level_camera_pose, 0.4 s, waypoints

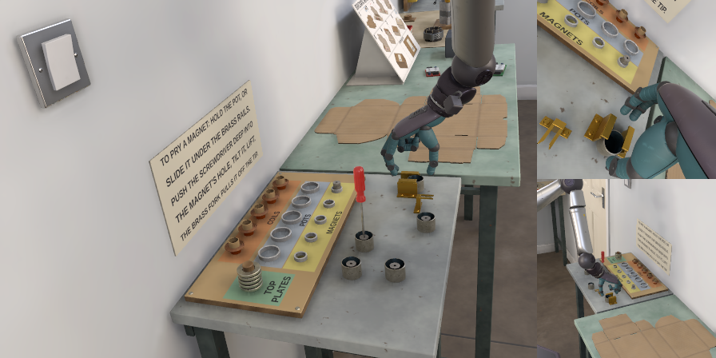R 223 516 997, 0 100 0, -93 0 36, 57, tips 15 11 124, 24 83 126, 6 83 125, -10 40 66, -21 39 60. Base. Camera 554, -7 44 89, 99 15 0
R556629499500600500407500536057t500500500i500500500m500500500r500500500l500500500 B500500500

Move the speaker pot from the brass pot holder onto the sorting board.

R554635500500600500407500536048t500507500i500495500m500496500r499500500l500501499
